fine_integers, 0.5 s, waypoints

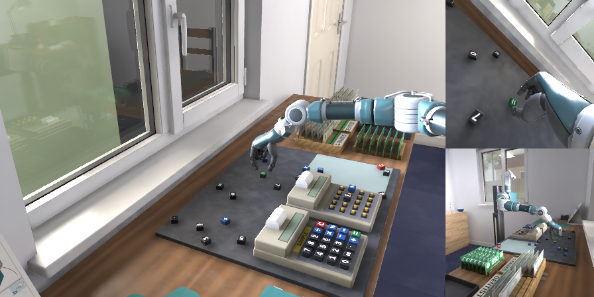R 672 -419 803, -1 0 -100, 99 16 -1, 17, tips 15 24 124, 15 69 125, 6 43 74, -10 40 66, -22 39 60. Base. Camera 224 684 1413, 43 -80 -42, -88 -47 -1
67237,-41921,80256,-20373,-23823,47,1685,1462,2443,12408,1528,6915,12535,644,4342,7402,-989,4045,6597,-2153,3881,5971,0,0,0

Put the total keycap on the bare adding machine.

67258,-42135,78087,-20004,-24214,9,1745,1474,2421,12410,1519,6811,12530,636,4334,7403,-994,4065,6584,-2113,3929,5938,1,3,-1
